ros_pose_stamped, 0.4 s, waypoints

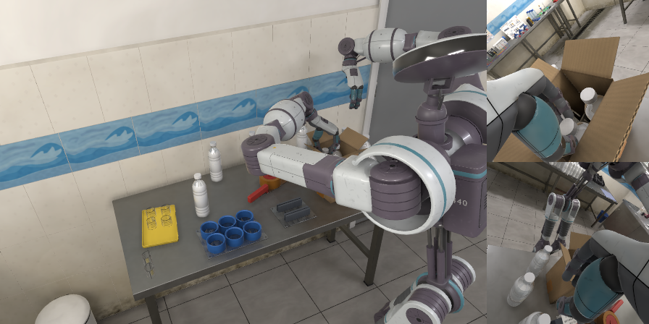R 597 -497 1165, 0 -1 -100, -70 71 0, 29, tips 21 33 153, 29 82 154, 6 82 155. L 569 -266 1025, 0 -1 -100, 71 70 -1, 26, tips 19 -33 152, 29 -81 155, 6 -77 155. Base. Camera -295 951 1942, 64 -54 -55, -67 -74 -5
right_pose: {position: {x: 0.5974, y: -0.4968, z: 1.1651}, orientation: {x: 0.381, y: -0.924, z: 0.003, w: 0.002}}
right_gripper: {position: 0.0288}
right_thumb: {thumb_x: 0.0213, thumb_y: 0.0330, thumb_z: 0.1530}
right_index: {index_x: 0.0294, index_y: 0.0823, index_z: 0.1544}
right_middle: {middle_x: 0.0058, middle_y: 0.0823, middle_z: 0.1549}
left_pose: {position: {x: 0.5689, y: -0.2657, z: 1.0249}, orientation: {x: -0.384, y: -0.923, z: 0.003, w: 0.000}}
left_gripper: {position: 0.0258}
left_thumb: {thumb_x: 0.0193, thumb_y: -0.0330, thumb_z: 0.1523}
left_index: {index_x: 0.0287, index_y: -0.0810, index_z: 0.1547}
left_middle: {middle_x: 0.0055, middle_y: -0.0773, middle_z: 0.1547}
base: {forward: 0.0000, left: 0.0000, turn_left: 0.000}

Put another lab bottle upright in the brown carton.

right_pose: {position: {x: 0.5976, y: -0.4964, z: 1.1652}, orientation: {x: 0.381, y: -0.924, z: 0.003, w: 0.002}}
right_gripper: {position: 0.0284}
right_thumb: {thumb_x: 0.0210, thumb_y: 0.0332, thumb_z: 0.1530}
right_index: {index_x: 0.0294, index_y: 0.0819, index_z: 0.1544}
left_pose: {position: {x: 0.5698, y: -0.2649, z: 1.0256}, orientation: {x: -0.383, y: -0.924, z: 0.004, w: 0.001}}
left_gripper: {position: 0.0329}
left_thumb: {thumb_x: 0.0203, thumb_y: -0.0259, thumb_z: 0.1521}
left_index: {index_x: 0.0287, index_y: -0.0813, index_z: 0.1548}
left_middle: {middle_x: 0.0055, middle_y: -0.0777, middle_z: 0.1547}
base: {forward: 0.0001, left: 0.0000, turn_left: 0.000}
